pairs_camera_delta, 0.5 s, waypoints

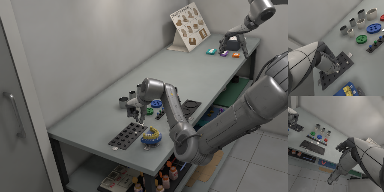R 399 -189 1387, 8 87 48, -72 -29 64, 104, tips 9 -10 133, 25 112 135, 7 113 135, -11 113 131. L -23 110 1409, 8 87 49, 74 28 -61, 0, tips 17 -40 134, 17 -62 135, 7 -47 78, -10 -43 69. Base. Camera 843, -8 -87 -48

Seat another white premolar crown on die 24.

R: position x=+0 y=+0 z=+0 rotation rx=+0.0 ry=+0.0 rz=+0.0 | L: position x=+23 y=-14 z=-35 rotation rx=-2.0 ry=-19.7 rz=-10.6 thumb thumb_x=+0 thumb_y=-2 thumb_z=-1 index index_x=+0 index_y=+2 index_z=-1 middle middle_x=+0 middle_y=+0 middle_z=+0 ring ring_x=+0 ring_y=+0 ring_z=+0 | base forward=+0 left=+0 turn_left=+0.0
